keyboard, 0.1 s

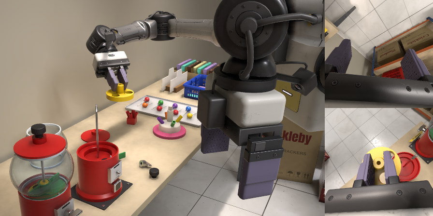R -113 323 968, 40 56 -72, -88 0 -48, 20. L 96 224 379, 0 100 0, 30 0 -95, 94. Base. Camera 649, 1 38 93, 100 -4 0

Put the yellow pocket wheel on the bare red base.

R> a16 r4 s12 q5 x5
